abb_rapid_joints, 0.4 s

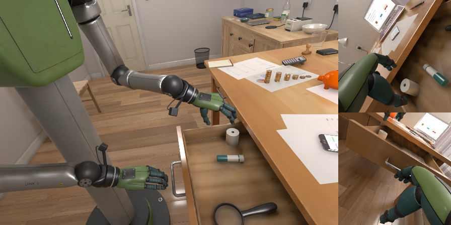R joints -25 15 -27 99 -4 -14 18, 312 -58 19, 22 26 -94, 90 31 30, 95, tips 15 -8 124, 21 101 125, 4 102 126, -12 103 122, -28 101 104. L joints 3 12 -27 101 -24 -54 29, 534 155 146, 30 21 -93, -95 10 -29, 75, tips 15 -3 125, 23 -93 126, 6 -93 126, -10 -40 66, -21 -39 59. Camera 551 -385 570, -30 77 -56, 95 27 -14
T_ROB_R: MoveAbsJ [-25.5,15.1,-27.1,98.7,-4.3,-14.3,18.0], vmax, fine, tool0;
T_ROB_R: g_MoveTo 94.8;
T_ROB_R: Set_thumb [15.1,-8.0,124.2];
T_ROB_R: Set_index [21.2,101.3,125.3];
T_ROB_R: Set_middle [4.1,102.3,125.7];
T_ROB_R: Set_ring [-12.5,103.0,121.8];
T_ROB_R: Set_little [-27.7,101.2,104.0];
T_ROB_L: MoveAbsJ [2.7,12.3,-26.6,101.0,-24.2,-54.3,29.4], vmax, fine, tool0;
T_ROB_L: g_MoveTo 75.2;
T_ROB_L: Set_thumb [15.3,-2.8,125.4];
T_ROB_L: Set_index [23.4,-92.9,125.8];
T_ROB_L: Set_middle [5.9,-93.1,125.5];
T_ROB_L: Set_ring [-9.9,-40.1,65.8];
T_ROB_L: Set_little [-21.2,-39.0,59.1];

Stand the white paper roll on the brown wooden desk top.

T_ROB_R: g_MoveTo 95.5;
T_ROB_R: Set_thumb [15.1,-8.7,124.6];
T_ROB_R: Set_index [21.2,102.6,124.7];
T_ROB_R: Set_middle [4.1,102.6,125.7];
T_ROB_R: Set_ring [-12.4,103.2,121.8];
T_ROB_R: Set_little [-27.5,101.8,103.3];
T_ROB_L: MoveAbsJ [13.8,11.7,-39.5,81.5,-30.9,-55.6,27.2], vmax, fine, tool0;
T_ROB_L: g_MoveTo 73.4;
T_ROB_L: Set_thumb [15.2,-1.8,124.1];
T_ROB_L: Set_index [23.5,-91.2,125.9];
T_ROB_L: Set_middle [5.9,-90.1,125.5];
T_ROB_L: Set_ring [-9.9,-40.2,66.3];
T_ROB_L: Set_little [-21.5,-39.4,59.6];
